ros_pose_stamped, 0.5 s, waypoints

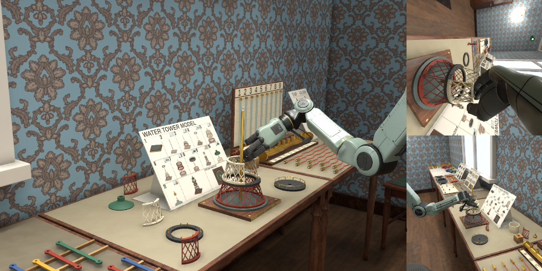R 711 -61 934, 75 14 -65, -16 99 3, 17, tips 19 38 148, 30 74 150, 9 76 149, -14 50 72. Base. Camera -73 1249 1348, 59 -78 -22, -80 -61 1
pose: {position: {x: 0.7112, y: -0.0612, z: 0.9342}, orientation: {x: -0.067, y: 0.906, z: 0.048, w: 0.415}}
gripper: {position: 0.0175}
thumb: {thumb_x: 0.0193, thumb_y: 0.0384, thumb_z: 0.1478}
index: {index_x: 0.0299, index_y: 0.0744, index_z: 0.1496}
middle: {middle_x: 0.0090, middle_y: 0.0755, middle_z: 0.1491}
ring: {ring_x: -0.0136, ring_y: 0.0503, ring_z: 0.0718}
base: {forward: 0.0000, left: 0.0000, turn_left: 0.000}

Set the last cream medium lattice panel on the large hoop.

pose: {position: {x: 0.6878, y: -0.0614, z: 0.9646}, orientation: {x: -0.036, y: 0.892, z: 0.068, w: 0.446}}
gripper: {position: 0.0235}
thumb: {thumb_x: 0.0192, thumb_y: 0.0347, thumb_z: 0.1488}
index: {index_x: 0.0303, index_y: 0.0766, index_z: 0.1496}
middle: {middle_x: 0.0080, middle_y: 0.0776, middle_z: 0.1501}
ring: {ring_x: -0.0135, ring_y: 0.0483, ring_z: 0.0792}
